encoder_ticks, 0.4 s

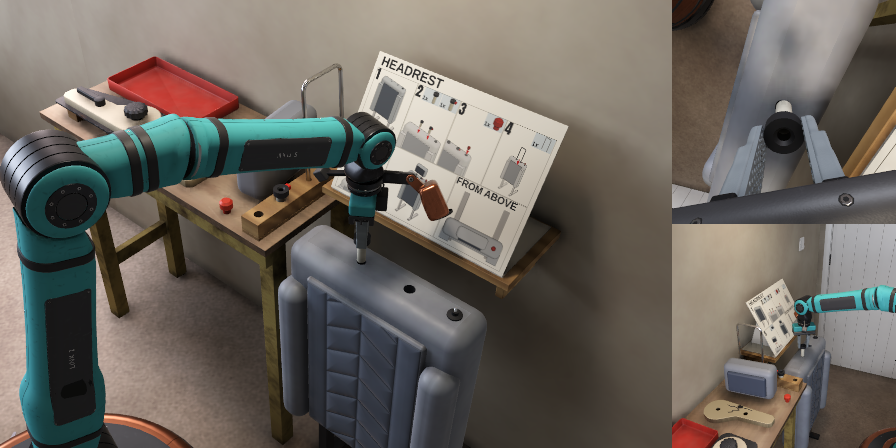R joints -3 4 104 0 71 42, 690 30 869, 0 0 -100, 63 78 0, 32. Camera 27 -893 1864, 42 64 -65, 84 -54 1
2017,2099,3234,2046,2854,2522,32

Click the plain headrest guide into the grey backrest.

2017,2112,3272,2045,2802,2522,1
